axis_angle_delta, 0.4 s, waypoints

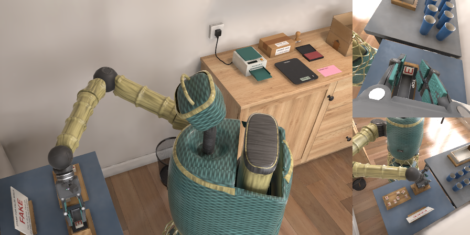R 493 259 139, -32 52 -79, 85 53 0, 37. Camera 3 883 1324, 14 -71 -69, -98 -19 1

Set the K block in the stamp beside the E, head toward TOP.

position: 2.6 -2.7 0.5; rotation: -0.16 -0.05 -0.99 24.9
